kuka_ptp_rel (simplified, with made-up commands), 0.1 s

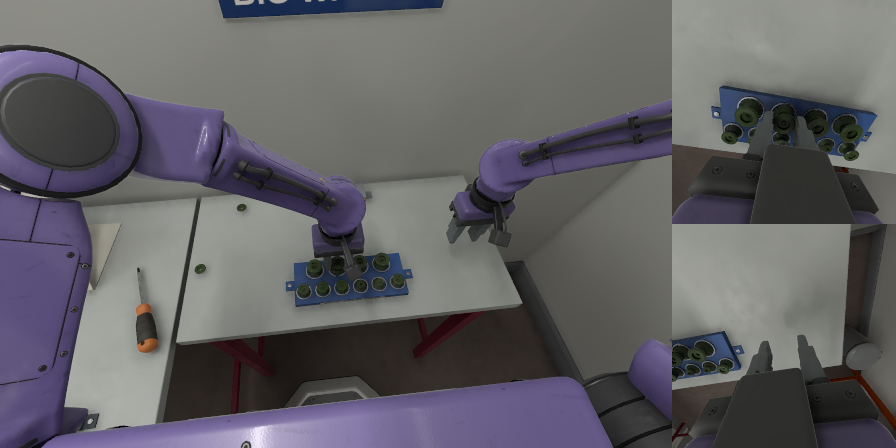R joints 151 29 1 121 -35 -42 36, 423 -311 92, 0 0 -100, 1 -100 0, 38. L joints 126 -10 42 99 -33 -48 84, 407 -39 49, 0 0 -100, 1 -100 0, 31. Torso joints 733. Base. Head -6 57. Camera 121 -7 636, 55 -5 -84, -10 -99 0

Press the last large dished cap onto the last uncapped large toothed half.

R: PTP_REL {A1 -0.32, A2 0.09, A3 0.13, A4 -0.36, A5 0.11, A6 -0.17, A7 -0.11}
L: PTP_REL {A1 -0.83, A2 -0.44, A3 -0.43, A4 -0.73, A5 -0.16, A6 0.29, A7 -0.23}
L: GRIP(21.2)
